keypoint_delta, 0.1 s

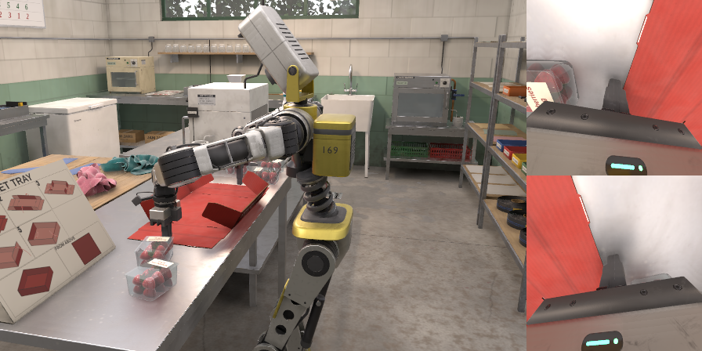R -103 574 2025, 0 100 0, 27 0 96, 0. L -289 574 1355, 0 100 0, 27 0 96, 0. Base. Camera 586, 0 26 97, 100 0 0

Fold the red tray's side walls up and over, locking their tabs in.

R494504500500500499500500499 L496502501501500504499500495 B500500500
